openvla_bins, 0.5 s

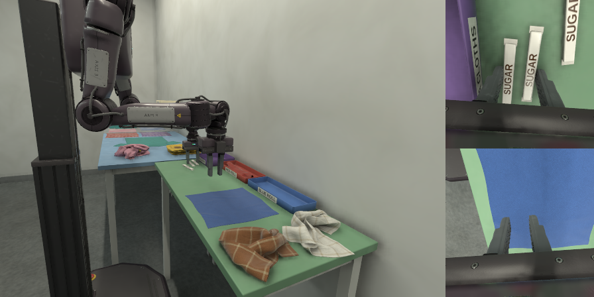R -27 81 786, -4 98 21, 90 -6 43, 25. L -173 75 1315, -3 98 20, -91 6 -41, 45. Base. Camera 365, 3 -98 -21

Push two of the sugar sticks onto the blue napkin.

128 128 128 128 128 128 58 128 128 128 129 128 129 86 128 128 128
